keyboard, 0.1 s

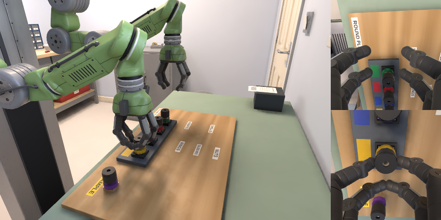R -84 299 467, 0 100 0, 95 0 -30, 24, tips 17 -20 146, 18 21 146, -18 5 141, -18 -5 141. L 23 232 757, 0 100 0, 91 0 -42, 41, tips 19 28 146, 18 -29 147, -18 -28 147, -18 28 147. Base. Camera 374, -1 40 91, 100 2 0

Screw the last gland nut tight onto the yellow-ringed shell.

R> f1 w1 x15
